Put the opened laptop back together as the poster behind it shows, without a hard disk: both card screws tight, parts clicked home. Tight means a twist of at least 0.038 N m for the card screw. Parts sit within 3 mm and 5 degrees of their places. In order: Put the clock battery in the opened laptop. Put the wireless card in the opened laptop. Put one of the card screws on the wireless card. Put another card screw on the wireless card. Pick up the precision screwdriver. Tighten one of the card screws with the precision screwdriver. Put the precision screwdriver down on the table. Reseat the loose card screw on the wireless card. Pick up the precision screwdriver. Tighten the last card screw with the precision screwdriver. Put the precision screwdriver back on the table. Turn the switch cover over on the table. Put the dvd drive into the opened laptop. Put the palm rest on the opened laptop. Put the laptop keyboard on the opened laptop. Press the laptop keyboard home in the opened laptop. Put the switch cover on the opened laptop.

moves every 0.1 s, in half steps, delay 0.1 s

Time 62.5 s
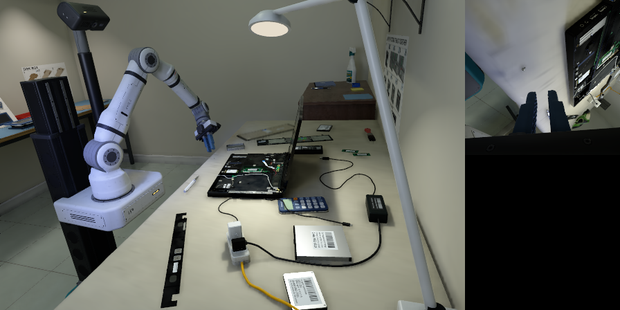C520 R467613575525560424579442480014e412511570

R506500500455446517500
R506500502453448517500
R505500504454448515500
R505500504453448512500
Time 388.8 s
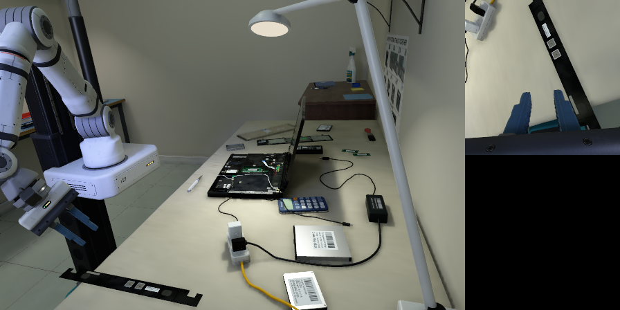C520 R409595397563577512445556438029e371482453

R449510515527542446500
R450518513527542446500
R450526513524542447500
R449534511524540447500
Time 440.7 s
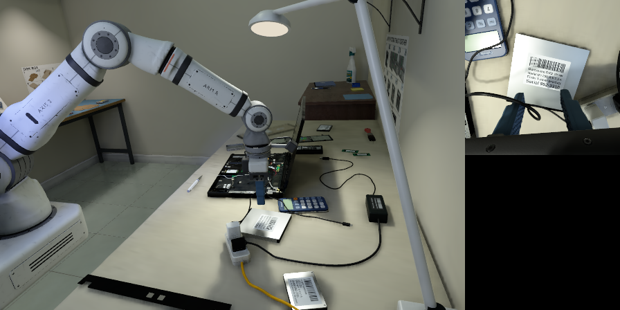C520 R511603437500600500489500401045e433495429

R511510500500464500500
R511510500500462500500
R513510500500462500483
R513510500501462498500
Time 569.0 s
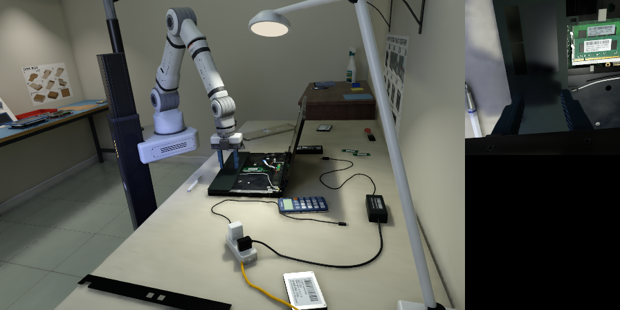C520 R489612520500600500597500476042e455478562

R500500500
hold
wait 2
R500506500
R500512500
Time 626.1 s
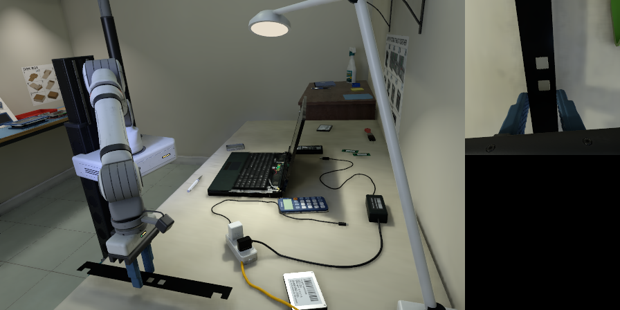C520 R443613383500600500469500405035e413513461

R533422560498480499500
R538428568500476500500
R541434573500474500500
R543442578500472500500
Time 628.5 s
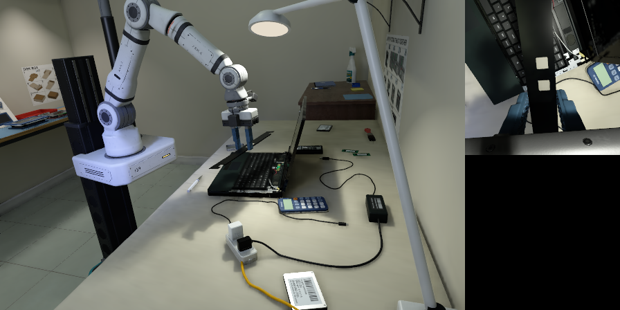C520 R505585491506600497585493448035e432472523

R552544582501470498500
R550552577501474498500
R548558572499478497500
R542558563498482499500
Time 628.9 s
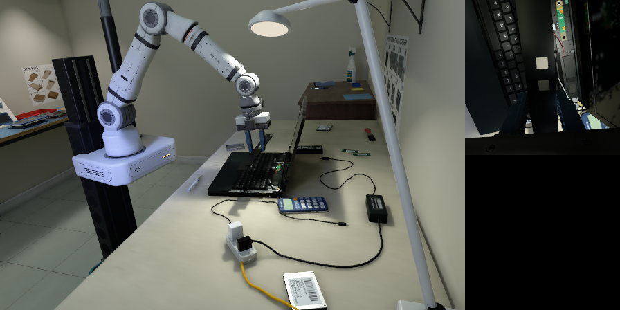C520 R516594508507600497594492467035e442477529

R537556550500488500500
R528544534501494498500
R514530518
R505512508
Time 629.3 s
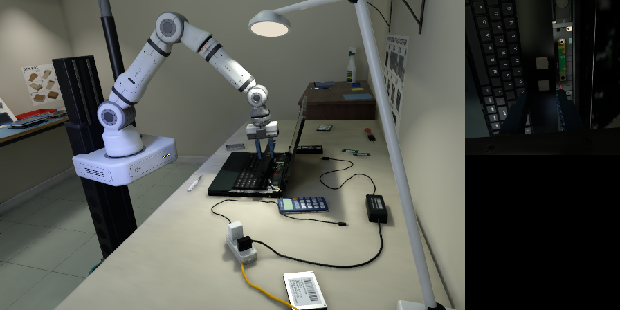C520 R524606519508600497597492476035e452485533

hold
hold
R500500500
hold
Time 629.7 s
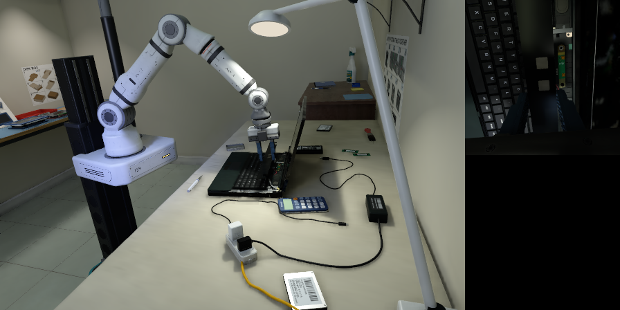C520 R525608520509600497597491476035e453486533

R504502500
R508504497
R515510493501498503500
R522514491
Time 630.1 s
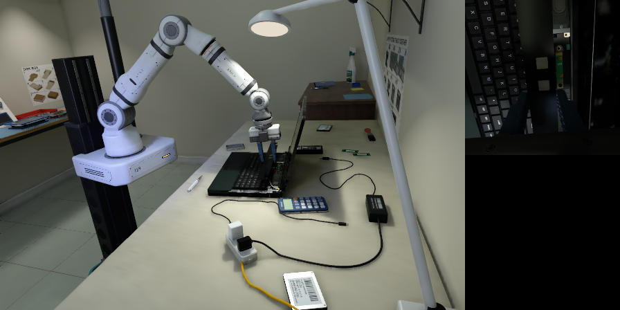C520 R527609519508600498597492477035e455488532

R526518493501500503500
R522520493
R517520494499500502500
R512518496499500502500
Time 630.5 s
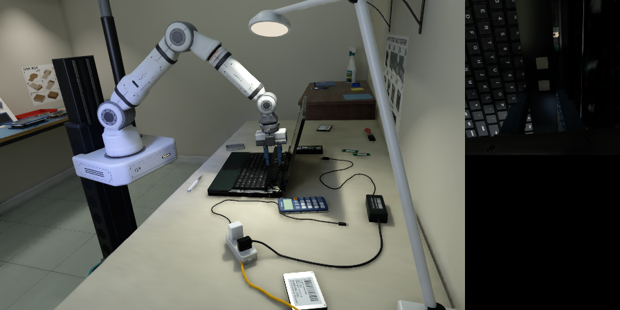C520 R531613518506600498597493477035e459492531

R507514498
R503508499
R500502500500500500500
hold
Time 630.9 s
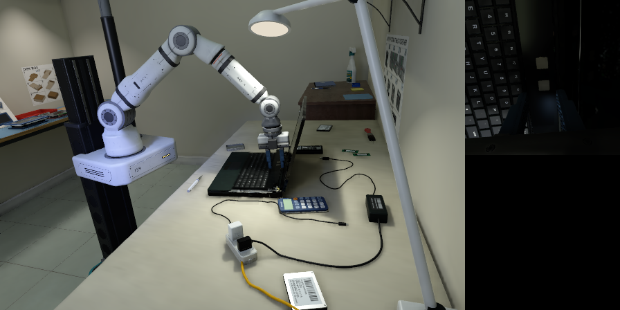C520 R533615518506600498597494477035e461495531

hold
R502504501501500503500
R502506501
R503508499501500503500
R500504500
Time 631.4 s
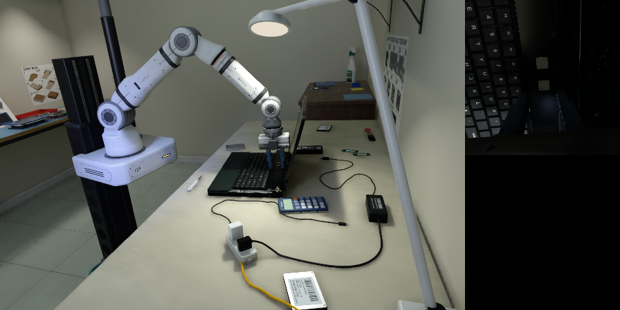C520 R533616518504600499597496477035e462496531

R500504500
hold
hold
hold
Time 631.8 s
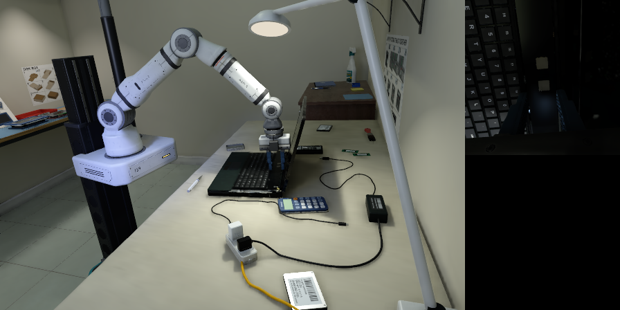C520 R533617518503600499597497477035e462497530

R500500500500500500504
hold
hold
hold
hold
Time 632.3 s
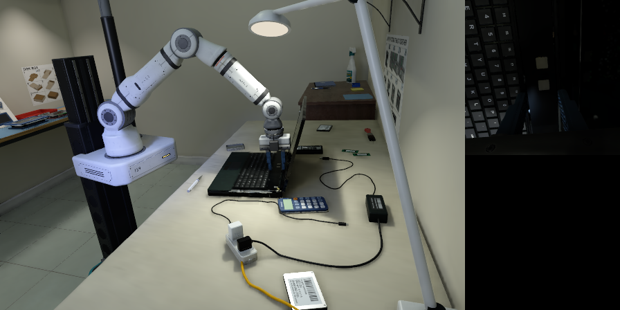C520 R533617518503600499597497477039e462497530

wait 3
R500496500
R500490500
R500486500
R500486500
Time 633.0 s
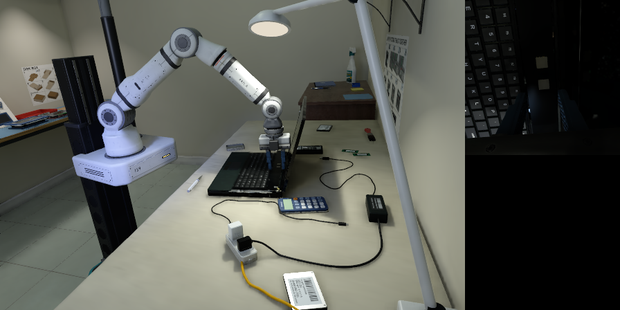C520 R533616518503600499597497477039e462497530

R500490500
R500494500
hold
hold
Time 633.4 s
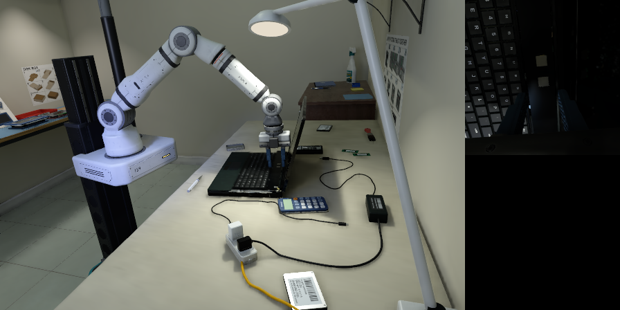C520 R533614518503600499597497477039e461496531

hold
R500500496498500493468
R502500490498500489500
R501500485496500483500
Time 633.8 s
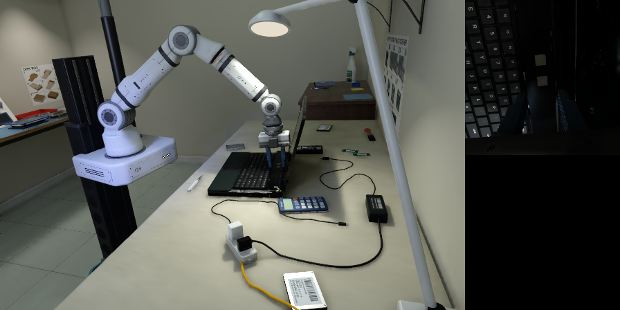C520 R533614517507600498597492477033e460494530

R504502482496500481500
R502500488496500488500
R500500494498500495500
R501502498
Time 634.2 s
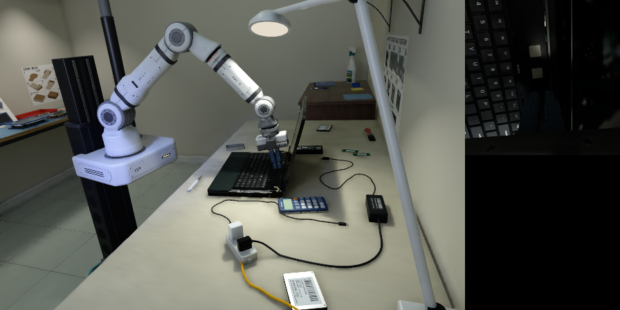C520 R534614514516599496596483477005e458492530

hold
R500506500
R499508502
R500510500
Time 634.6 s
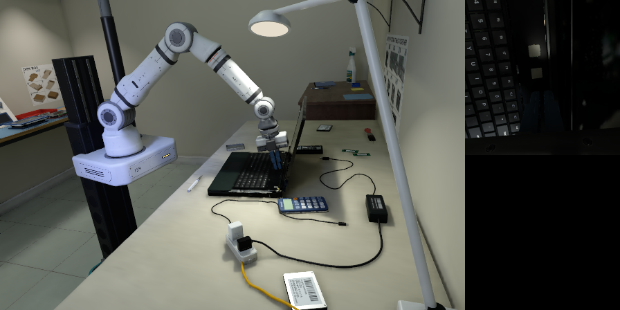C520 R534615514516599496596483477005e459493530

R498506499
hold
R498502499
R500502500
hold
R500502500
hold
R500504500
hold
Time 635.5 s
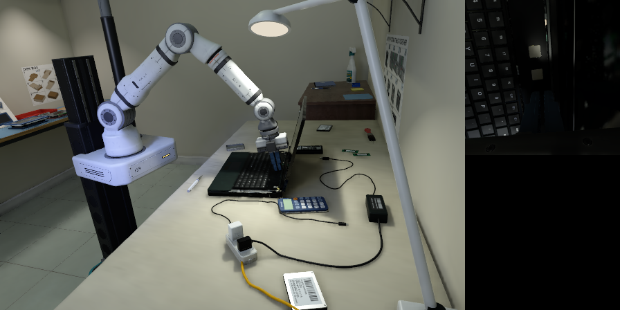C520 R534616514516599496596483477005e459493529

R502504501
hold
R502502501
R500506500
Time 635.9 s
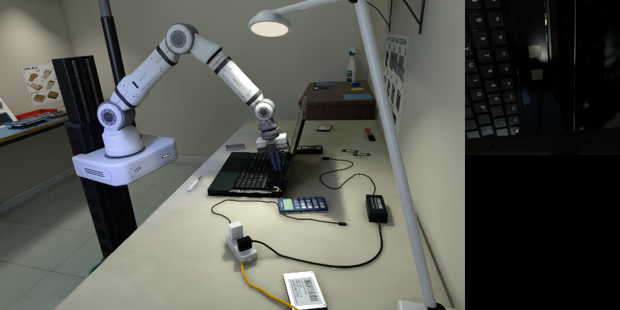C520 R534617514516599496596483477005e459494529

R500506500
R500508500
hold
hold
R500504500
R500502500
R500500500
R500498500
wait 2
R497492501
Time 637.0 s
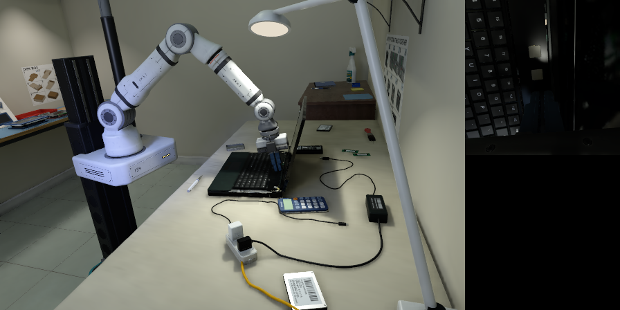C520 R534616514516599496596483477005e459494529

R495484502501502498536
R490478503
R489480502500500500500
R493488502
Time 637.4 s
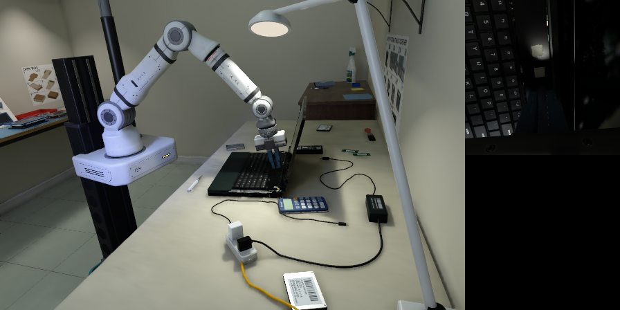C520 R532613514517598496596482477015e458491530

R497496501
hold
hold
hold
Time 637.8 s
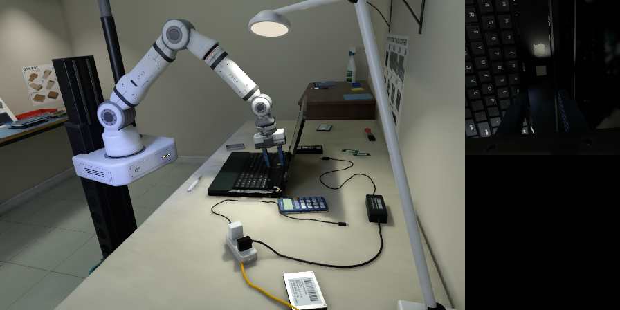C520 R532612515517598496596483477041e456490530

hold
R503504499500500500466
R505508498
R507512498
R507512498
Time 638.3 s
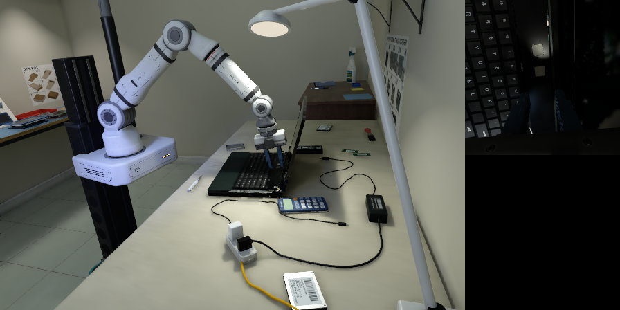C520 R533613514517599496596483477027e457491530

hold
R503502499
hold
hold
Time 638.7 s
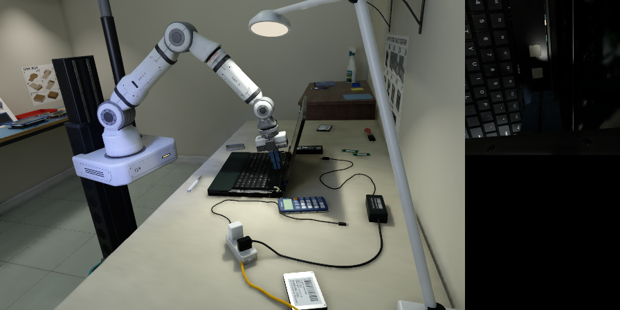C520 R534615514517598496596483477003e458492530

R500502500
R499506502
R500510500
R500510500
R500508500
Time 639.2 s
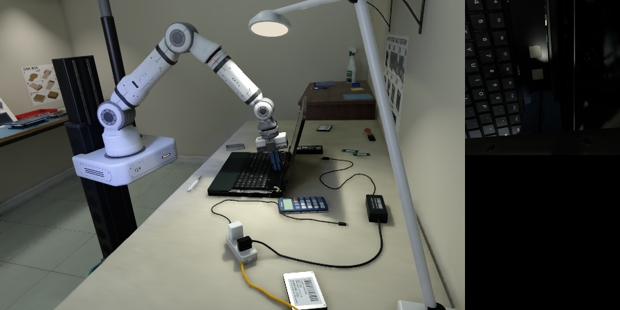C520 R534616514517599496596483477003e459493529

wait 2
R500504500
hold
R502504501
R504504500
hold
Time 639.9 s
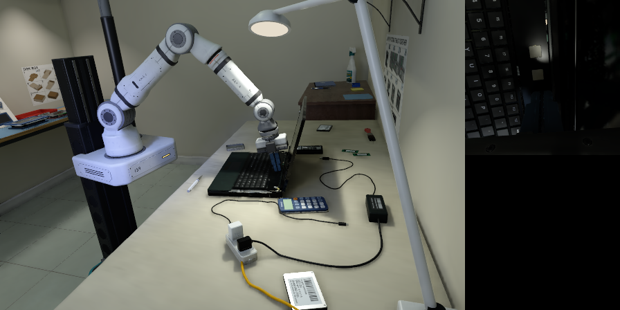C520 R534617514517599496596483477003e459494529

R504504500
hold
hold
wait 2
R501508503
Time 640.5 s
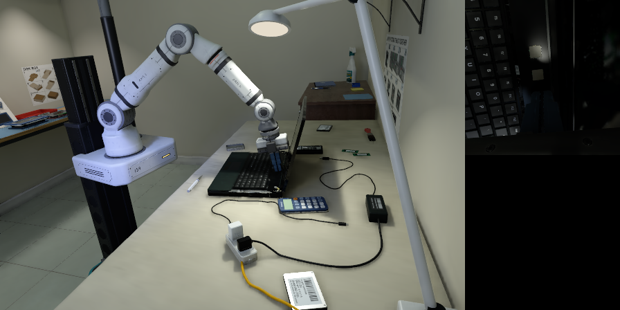C520 R534617514516599496596483477003e460494529

R499510504
R499512504
R499514504
hold
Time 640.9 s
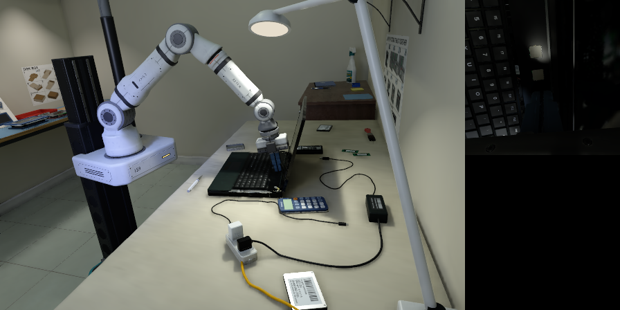C520 R534617514517598495596482477003e459494529

hold
R499506504
R499500504
R497494503
